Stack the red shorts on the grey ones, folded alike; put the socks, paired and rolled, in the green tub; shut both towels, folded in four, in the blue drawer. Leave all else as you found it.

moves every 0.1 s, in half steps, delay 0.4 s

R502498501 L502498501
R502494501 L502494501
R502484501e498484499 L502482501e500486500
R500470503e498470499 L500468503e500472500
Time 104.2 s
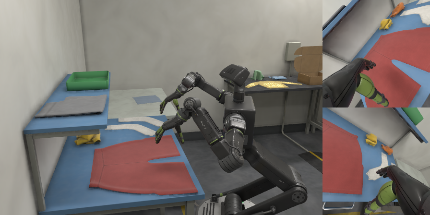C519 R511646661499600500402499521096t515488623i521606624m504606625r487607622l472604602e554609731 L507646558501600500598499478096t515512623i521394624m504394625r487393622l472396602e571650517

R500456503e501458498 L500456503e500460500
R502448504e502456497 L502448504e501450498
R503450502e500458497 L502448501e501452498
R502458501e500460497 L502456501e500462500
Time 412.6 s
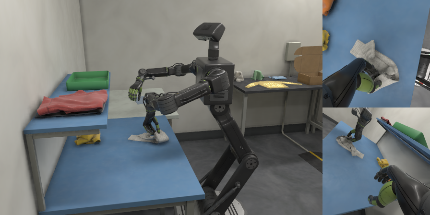C519 R450650750490597476467474409051t515514624i521580625m504580625r487581621l472582610e534604790 L490672644552579466566438457004t516464624i521444625m504446625r487451622l473449610e505605577

L501496498483500476500
L501498498483500476500
L501500498483500476500
L503500500484500474500t499497500
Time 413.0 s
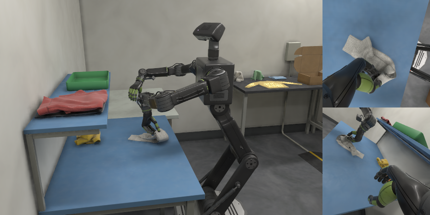C519 R450650750490597476467474409051t515514624i521580625m504580625r487581621l472582610e534604790 L490671644564564458554423464004t516464624i521444625m504446626r487451622l473449610e502605586

L503502500483500476500
L503500500489500485500t500498499
Lt500497499i500502500r500501500l500501500
L502498497
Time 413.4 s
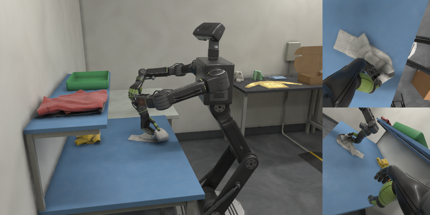C519 R450650750490597476467474409051t515514624i521580625m504580625r487581621l472582610e535604790 L490670644575545451537411476004t516464624i521444625m504446626r487451622l473449610e499607597

hold
L502498497500500500500
R502498497r500499500
R506502477 L504498498506502509500
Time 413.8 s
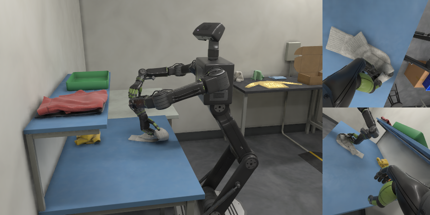C519 R450650750490597476467474409051t515514624i521580625m504580625r487581621l472582610e535604790 L491670644579531448526405483004t516464625i521444625m504446626r487451622l473449610e499608605

R511506451499500502500t500501500l500499500 L504498498515502521500
R516508437496500502500i500499500m500499500r500499500 L504494495518502526500e502482450
R515508435t500502500i500498500m500498500r500499500 L505494494517502527500
R514510436496500502500t500505500i500497500 L506496495517502527500
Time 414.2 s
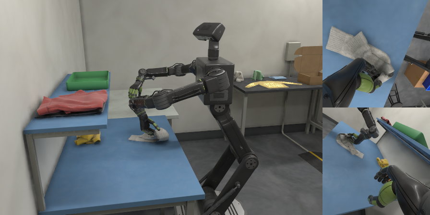C519 R450650749490597476467474409051t515514624i521580625m504580625r487581621l472582610e535604790 L491670644579532448527405483004t516464625i521445626m504446626r487452622l473450610e499609604

R514512439t500502500i500498500r500499500 L505496496520502527500
R513514441496500502500r500499500l500499500 L504496498520502527500
R514514439494500501500r500498500l500498500 L505496496518502526500
R514516439494500501500m500499500e491512491 L506498495518502526500
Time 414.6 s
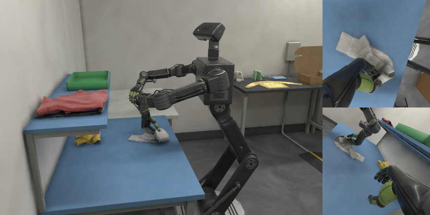C519 R452652738489596475467473410049t515514624i521579625m504579625r487580622l472581610e536606790 L491670644571550451541413472004t516464625i521444626m504446626r487452622l473450610e500605594

R513518441496500502500 L506498495520500527500
R513516441495500504500t500504500i500498500m500499500 L506498495520500527500
R516520440493500503500t500501500i500499500m500499500r500499500l500499500 L508500496518502526500
R517520443493500503500t500504500i500498500m500498500 L508500496518502526500
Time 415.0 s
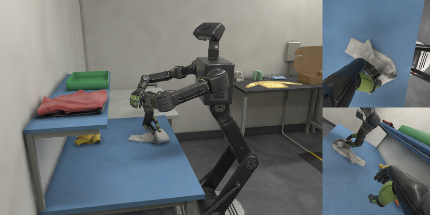C519 R455656723488595471467469411046t515517624i521577625m504578625r487578622l472580610e535609789 L491671644556572460559431458004t516464625i521444626m504446626r487452622l473450610e503604583

R515522442493500503500t500499500i499500500m501500500r500499500 L507500493518502526500
R515522442495500504500i500499500m500499500 L507500493518502526500e530504458
R515522442495500504500t500499500r500499500l500499500 L506500495518502526500e532506459
R515522442494500501500 L505500496514502518500e524508473
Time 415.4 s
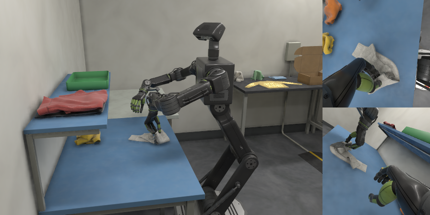C519 R458661710487593467468465412043t515519624i521576625m504577625r487577622l472579610e534612787 L491671643540587471570451448004t516464625i522444626m504446626r487452622l473450610e508604572

R513522441494500501500
R513522441496500502500e484520478
R514520443496500502500e482518477 L503498500
R514520443496500502500e483520476 L503498500
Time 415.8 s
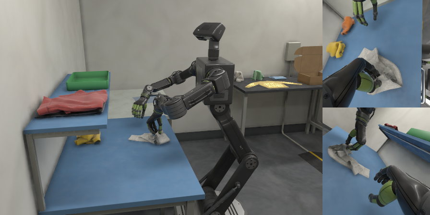C519 R460666697485592463469460414042t515518624i521575625m504576625r487576622l472578610e532618783 L492672643522596483576472442004t516464625i522444626m504446626r487452622l473450610e515606563

R515520442496500502500
R515520442
R515522442498500503500
R512522442496500502500
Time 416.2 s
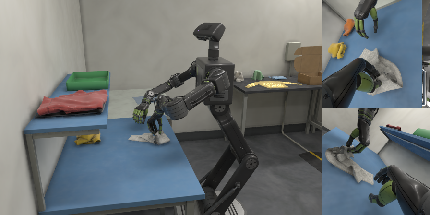C519 R463671684484590460469457415042t515518624i521575625m504576625r487576622l472578610e528622778 L492672643521597485577474441004t516464625i522444626m504446626r487452622l473450610e516606561

R514522443
R510512463499500502500
R505502486
hold
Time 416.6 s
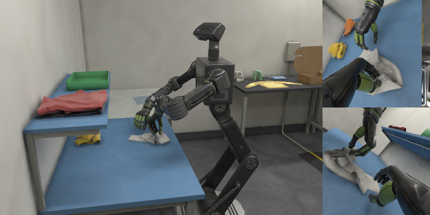C519 R466676671483589458470455416042t515518624i521575625m504576625r487576622l472578610e525627772 L492672643521597485577474441004t516464625i522444626m504446626r487452622l473450610e516606561

hold
hold
hold
R506502499
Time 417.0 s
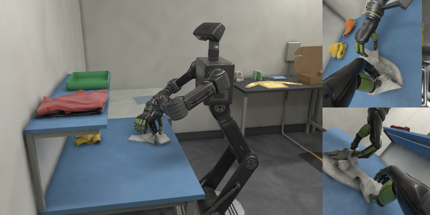C519 R467678665483589457470454417042t515518624i521575625m504576625r487576622l472578610e523631767 L492672643521597485577474441004t516464625i522444626m504446626r487452622l473450610e516606561

R508506499
R508504499
hold
R503498500
hold
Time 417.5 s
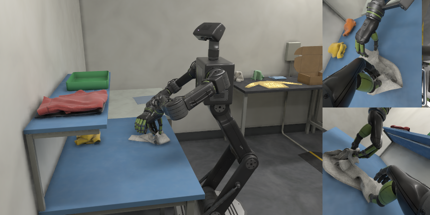C519 R467679665483589457470454417042t515518624i521575625m504576625r487576622l472578610e523631767 L492672643521597485577474441004t516464625i522444626m504446626r487452622l473450610e516606561

hold
R503500500
R503502500
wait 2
R500500500
R500502500
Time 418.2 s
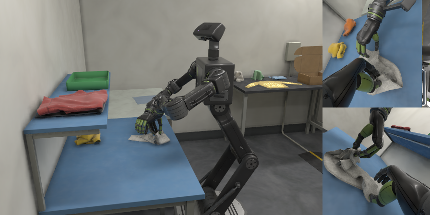C519 R468680665483589457470454417042t515518624i521575625m504576625r487576622l472578610e523631767 L492672643521597485577474441004t516464625i522444626m504446626r487452622l473450610e516606561

Rt499499500
hold
hold
Rt499497501
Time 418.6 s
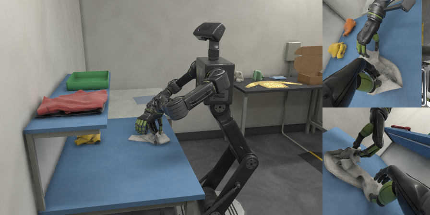C519 R468680665483589457470454417041t515519624i521575625m504576625r487576622l472578610e523631767 L492672643521597485577474441004t516464625i522444626m504446626r487452622l473450610e516606561

R503502500
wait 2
R494502501t499496500
R485502504t500495500
R478500506
R478500506
R481500506t498494501
R480500508
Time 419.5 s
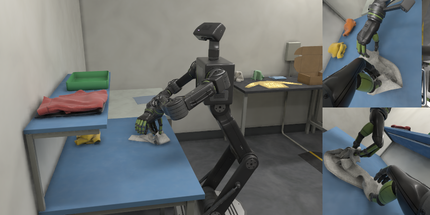C519 R467680665483589457470454417039t515521624i521575625m504576625r487576622l472578610e523632767 L492672643521597485577474441004t516464625i522444626m504446626r487452622l473450610e516606561

R480500508
R480502508
R480502508t498495500
R481502506
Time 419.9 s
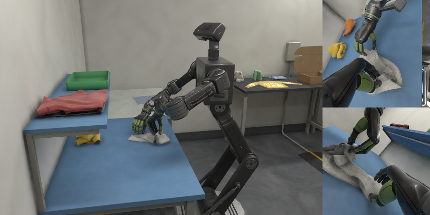C519 R462680666483589457470454417041t516519624i521575625m504576625r487576622l472578610e522632765 L492672643521597485577474441004t516464625i522444626m504446626r487452622l473450610e516606561

R489502505
hold
R502502501t498496500
hold
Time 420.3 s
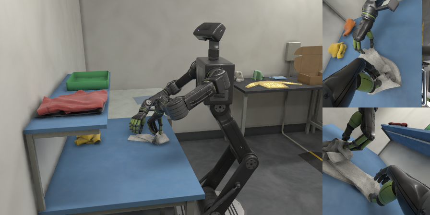C519 R458680668483589457470454417042t516519625i521575625m504576625r487576622l472578610e522633764 L492672643521597485577474441004t516464625i522444626m504446626r487452622l473450610e516606561

R499502502
R488502503e493500493
R476502505e489500487
R473502507
R473502507t499497500
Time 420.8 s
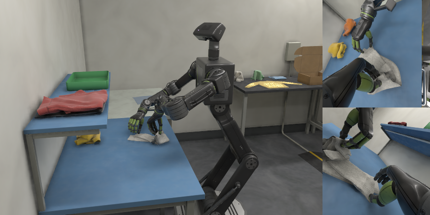C519 R456680668483589457470454417042t515518624i521575625m504576625r487576622l472578610e521633763 L492672643521597485577474441004t516464625i522444626m504446626r487452622l473450610e516606561

R471502506
R471502506
R472500505
R471500506
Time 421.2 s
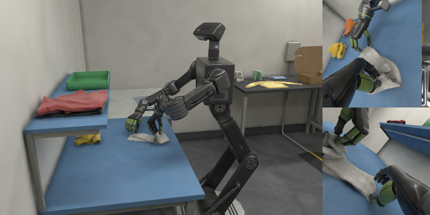C519 R451680669483589457470454417042t515518624i521575625m504576625r487576622l472578610e519633761 L492672643521597485577474441004t516464625i522444626m504446626r487452622l473450610e516606561

R471500506
R473500507
R473500507
R474500506
